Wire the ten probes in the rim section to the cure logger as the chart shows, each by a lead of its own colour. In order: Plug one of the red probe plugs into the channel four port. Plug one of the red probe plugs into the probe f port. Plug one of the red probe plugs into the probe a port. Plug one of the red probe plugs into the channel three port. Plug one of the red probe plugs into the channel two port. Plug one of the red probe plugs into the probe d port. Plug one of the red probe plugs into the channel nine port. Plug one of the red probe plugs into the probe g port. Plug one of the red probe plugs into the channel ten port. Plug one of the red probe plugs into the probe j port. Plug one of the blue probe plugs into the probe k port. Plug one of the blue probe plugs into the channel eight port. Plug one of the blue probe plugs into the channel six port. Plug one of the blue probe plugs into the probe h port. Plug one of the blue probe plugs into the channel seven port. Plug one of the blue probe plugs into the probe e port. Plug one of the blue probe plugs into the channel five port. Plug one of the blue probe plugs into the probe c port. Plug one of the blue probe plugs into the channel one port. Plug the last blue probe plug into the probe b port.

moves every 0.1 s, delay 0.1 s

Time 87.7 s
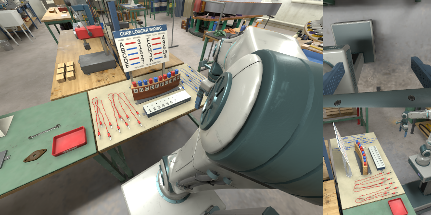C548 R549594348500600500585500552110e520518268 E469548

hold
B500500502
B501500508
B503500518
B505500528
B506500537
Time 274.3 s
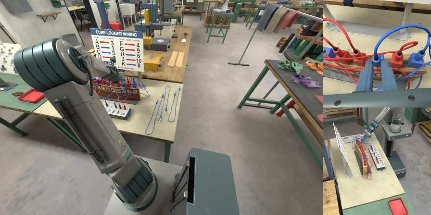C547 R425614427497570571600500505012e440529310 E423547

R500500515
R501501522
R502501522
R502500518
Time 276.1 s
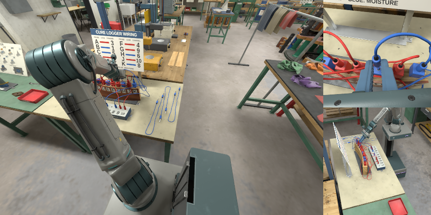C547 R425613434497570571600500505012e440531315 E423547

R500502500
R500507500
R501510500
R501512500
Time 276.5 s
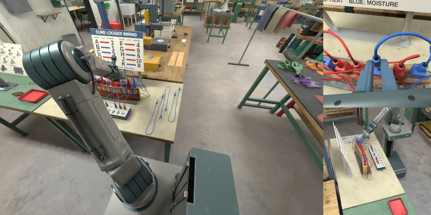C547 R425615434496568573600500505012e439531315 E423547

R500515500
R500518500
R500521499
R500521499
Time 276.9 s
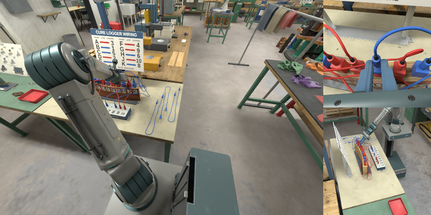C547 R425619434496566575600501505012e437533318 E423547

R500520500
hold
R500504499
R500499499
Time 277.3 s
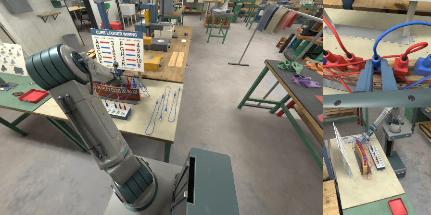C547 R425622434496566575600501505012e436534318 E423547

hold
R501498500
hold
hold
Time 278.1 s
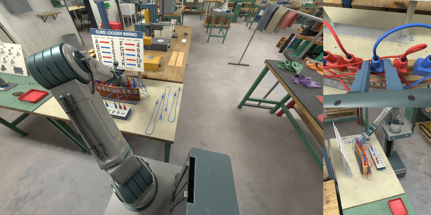C547 R426621434496567574600500505022e437533318 E423547

R500498494
R501493484
R501489475500503503500
R501488472500508507500
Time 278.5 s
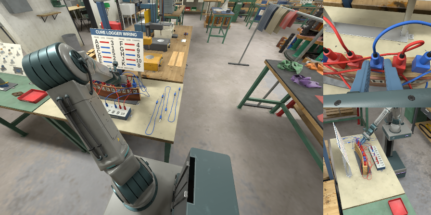C547 R426620429496567574600501505022e437531312 E423547

R502489474501512511500
R504490478501513513500
R507491481501514513500
R510493484501514513500
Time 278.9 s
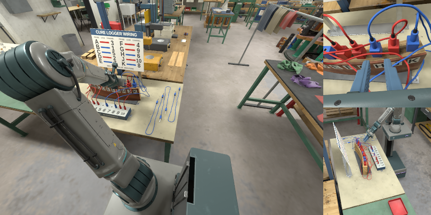C547 R427615419497566575598517488022e435527301 E423547

R511494485501514513500
R515494487501514513500
R517494490501514513500
R519496493501514513500
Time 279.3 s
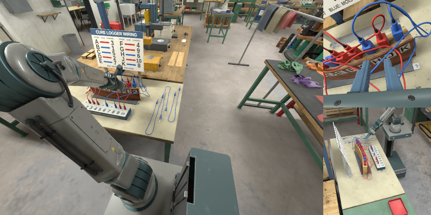C547 R432613413500565576588536469022e436525295 E423547

R520497496501515513500
R521498498501515513500
R520499499501514513500
R521499500501514513500
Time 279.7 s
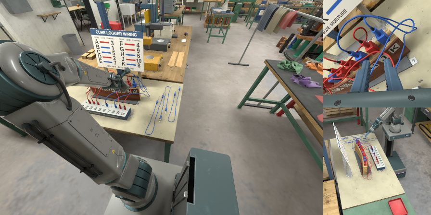C547 R441612411504564577571552453022e439524294 E423547

R522499501501514514503
R521499501501514514500
R521499501501514513500
R521499501501514513500
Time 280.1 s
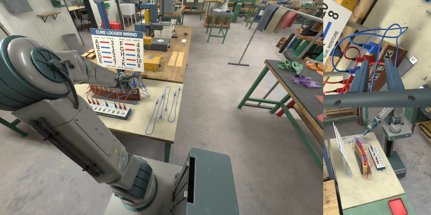C547 R450611411507564576548565441025e442523295 E423547

R521500502501514513500
R522499502501514513500
R521499502501514513500
R521500501502514513500
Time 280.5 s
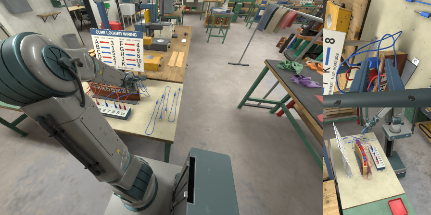C547 R459611412510565576521573435025e446522296 E423547

R522501502502514513500
R522501502501514513500
R521502503501514514500
R520504504501514514500
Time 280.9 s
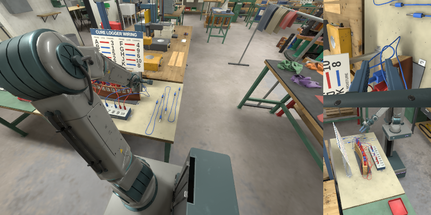C547 R468611413513565574493575435025e451522299 E423547

R521506505501514513500
R519507506501514513500
R518509507501514513503
R517511508501514513500
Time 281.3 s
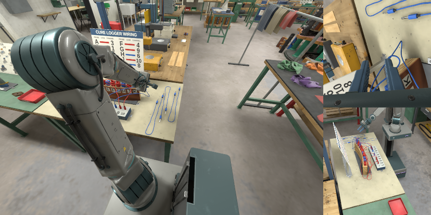C547 R476614415515567573465572440025e456522304 E423547

R515513508501514513500
R512515509501514514500
R510516509501514514500
R509517509501514513500
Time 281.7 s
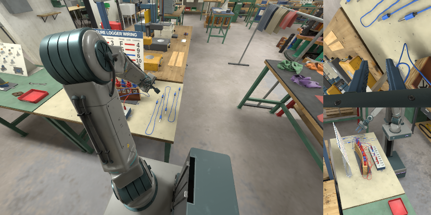C547 R482620419516569570440563451028e460524312 E423547

R507518507501513513500
R506519506502514513500
R506519506502514513500
R504520505501514514500
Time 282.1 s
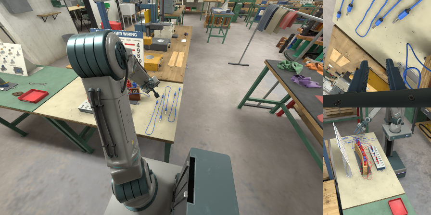C547 R485627422517571568420551467028e465527319 E423547

R504520503501514514500
R503520502501514513500
R502520502501514513500
R501521502501514513500
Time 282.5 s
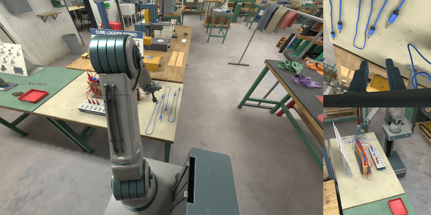C547 R486636424517574566407534486028e471530326 E423547

R502521501502514514500
R502521500502513514500
R502520499501513513500
R500520500501513512500
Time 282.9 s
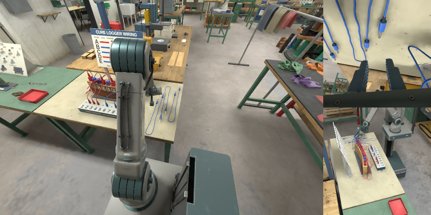C547 R487645424515576564401514506028e480534331 E423547

R499519500501511510500
R501517500501508508500
R501513500500505505500
R500506500
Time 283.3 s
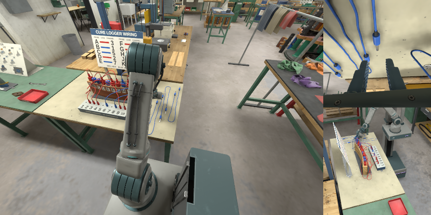C547 R488653424514577562402501521028e486538335 E423547

hold
hold
hold
R500508500501499500500
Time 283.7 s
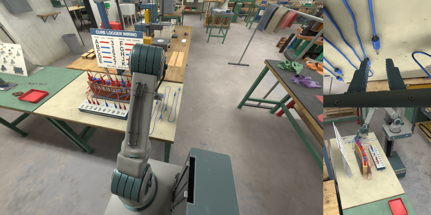C547 R488654424514577562402500522028e486538335 E423547

R501515500
R502520500
R500519501
R499516500
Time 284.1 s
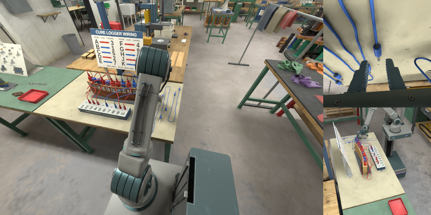C547 R488660424513577563402500521028e492543340 E423547

R500512500
hold
R500502500
hold
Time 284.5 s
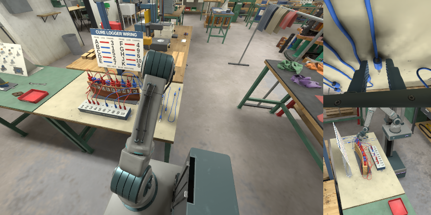C547 R488664424513577563402500521028e493546342 E423547

R500500500500499500472
hold
hold
hold
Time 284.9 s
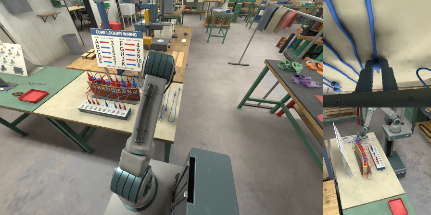C547 R488664424513577563402500520013e494546342 E423547

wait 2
R500488500500499499500
R500476500500496496500
R499470499500492492500
R499471499499489489500
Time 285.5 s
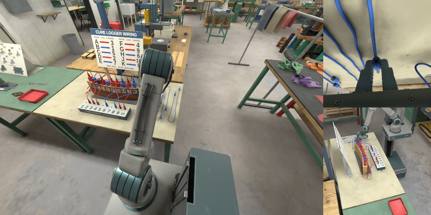C547 R488658424513576564401504516013e489540337 E423547

R500472501499487487500
R499472501499486486500
R499472499498486485500
R499472498498486485500
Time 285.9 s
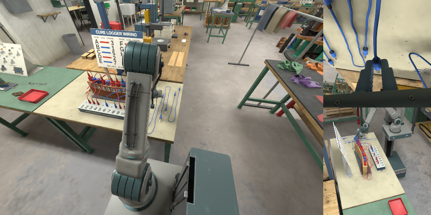C547 R487646424515574565403523497013e479533330 E423547

R498472497499486486500
R497473494499487486500
R495475490499486486500
R492477486499486485500
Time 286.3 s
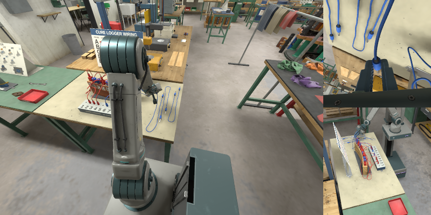C547 R486634422517572567412542477013e471528321 E423547

R492481482499486486500
R490485479498486486500
R489490477498486486500
R488493476499486486500
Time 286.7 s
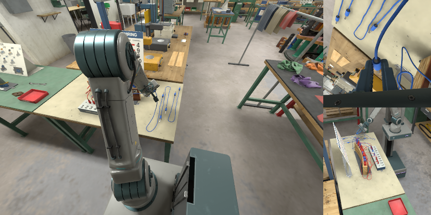C547 R482627414517570570430558459013e467523311 E423547

R488496476499486486500
R486497476499486486500
R483498477499486485500
R481499479499486485500
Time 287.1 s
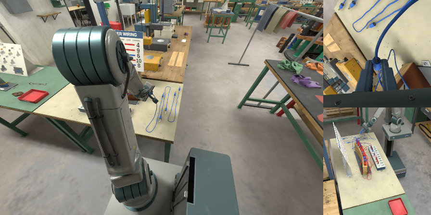C547 R477625404517567573453570446013e466520302 E423547

R479499482498486486500
R477499484498487486500
R475500487498486486500
R474501490499486486500
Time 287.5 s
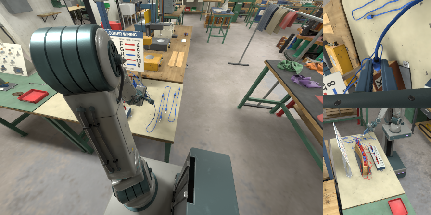C547 R467624397516565574481576438013e465519297 E423547

R473500494499486486500
R472500495499486486500
R472501497498486486500
R472502498498486486500
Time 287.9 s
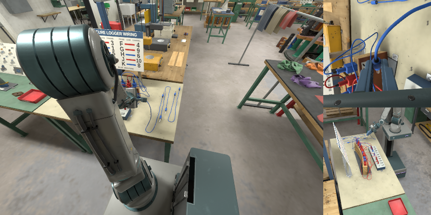C547 R456625394513563577510576436013e462519296 E423547

R472502499499486486500
R472501499499486486500
R472501499499486486500
R472501498499486486500
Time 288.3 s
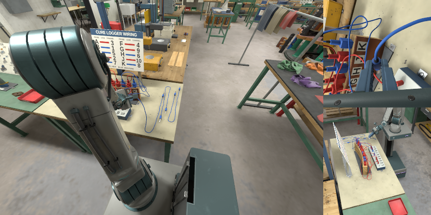C547 R444625393511562578539570439012e458520298 E423547

R472502498499486486500
R472501499498486486500
R472501499498486486500
R473501499499486486500
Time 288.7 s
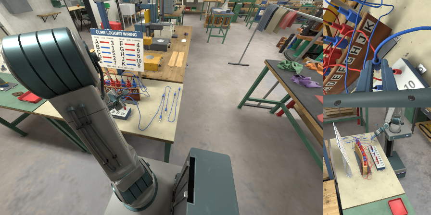C547 R432626393507561579564558449012e453521299 E423547

R473501499499485486500
R473501499499486486500
R473502499499486486500
R472503500498486486500
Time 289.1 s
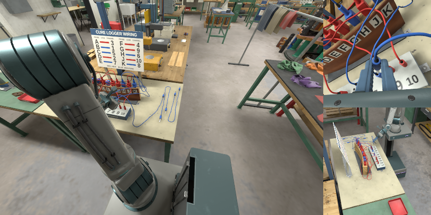C547 R420626392504561579583542464012e448523300 E423547

R473505501498486486500
R475508503499486486500
R477511507499486486500
R481515510499486486500
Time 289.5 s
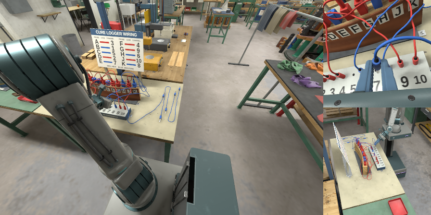C547 R409629393500563578596522482012e441526303 E423547

R487519512499486487500
R493521514499487489500
R499520514499491491500
R501517513499494494500
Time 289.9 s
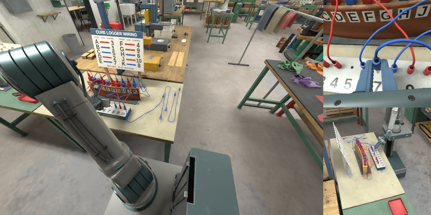C547 R405637399497564577600504500012e435531309 E423547

R501510507
R501503502
hold
R500500500
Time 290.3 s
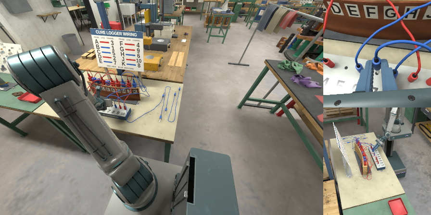C547 R405641401497565576600500504012e433532312 E423547

hold
hold
R500501500
R498505501500500499500
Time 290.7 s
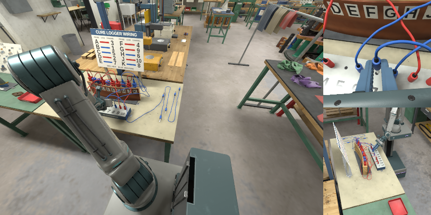C547 R405641401497564576600500504012e433532312 E423547

R496509503501500498500
R496509503501500498500
R498508501
R500509499
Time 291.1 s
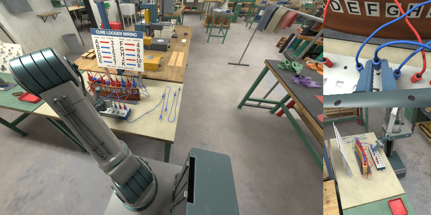C547 R404644402498564577600498504012e430535314 E423547

R500512499
R500516500
R500518501
R500521500
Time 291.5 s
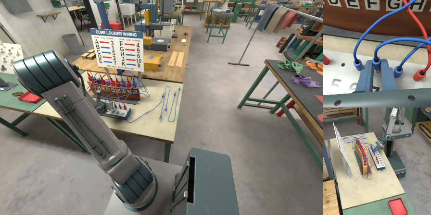C547 R404649402498563577600498504013e428538318 E423547

R500522500498499500500
R500520500
hold
R500505500
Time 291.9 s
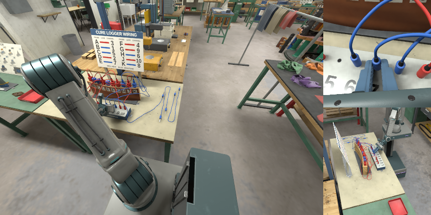C547 R404653402497562578600499504013e426540320 E423547

R500500500
R500499500
hold
hold
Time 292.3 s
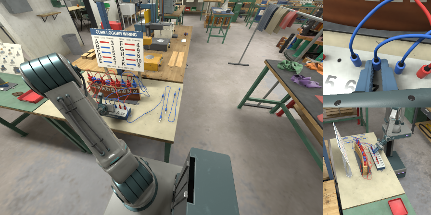C547 R404653402498564577600498505013e427539319 E423547

R500499500499500500510
hold
hold
hold
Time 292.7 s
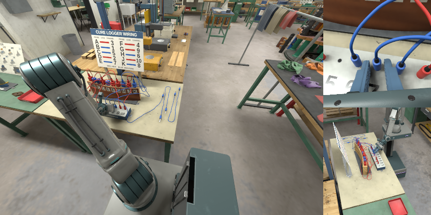C547 R404652402498564576600498505023e427539319 E423547

R500496495
R501490486500501500500
R505483479500504502500
R511479476500508507500
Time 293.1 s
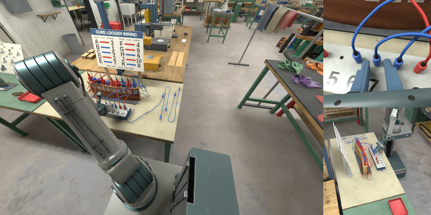C547 R405649397499564577600499502023e429535314 E423547

R516480479500511511500
R520483484500513513500
R523486491500514513500
R525488496500514513500
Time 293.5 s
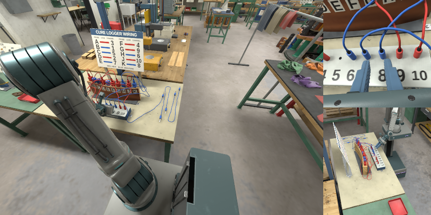C547 R413641390501564577597517485023e438528307 E423547

R526490499500514513500
R527492501500514513500
R527493502500514513500
R528493503500514513500
